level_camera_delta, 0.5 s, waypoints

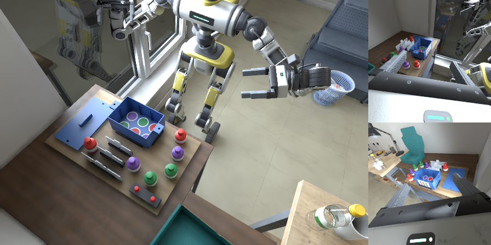R -237 504 773, 7 35 -93, -100 3 -6, 110. L 230 517 484, -93 32 16, 22 17 96, 110. Base. Camera 837, 4 85 53, 100 -5 0

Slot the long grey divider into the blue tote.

R501500499 L502500500 B500500635
